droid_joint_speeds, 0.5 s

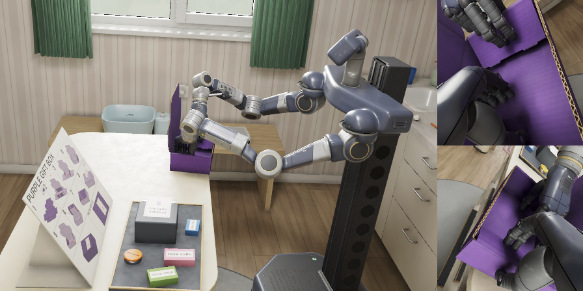R joints 47 69 -53 75 92 -95 -51, 508 -222 892, 2 6 -100, 27 96 7, 37, tips 16 23 124, 24 74 125, 6 75 125, -10 41 63, -22 39 58. L joints -8 75 -38 37 69 -84 -56, 571 -90 857, 1 0 -100, -1 100 0, 50, tips 15 -14 124, 21 -80 125, 4 -79 125, -13 -80 122, -27 -82 109. Torso joints 433. Base. Camera 865 1623 1747, -21 -88 -43, -98 20 7

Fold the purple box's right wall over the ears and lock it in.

[0.00, 0.02, -0.03, 0.02, -0.04, -0.02, 0.02, 0.83, 0.000, 0.004, 0.000, 0.000, -0.005, -0.002, 0.000, -0.004, -0.001, 0.000, 0.000, 0.000, 0.000, 0.000, 0.000, 0.00, 0.00, 0.00, 0.01, 0.00, 0.00, 0.00, 0.47, 0.000, 0.000, 0.000, 0.000, 0.000, 0.000, 0.000, 0.000, 0.000, 0.000, 0.000, 0.000, 0.000, 0.000, 0.000, 0.000, 0.000, 0.000, 0.000]
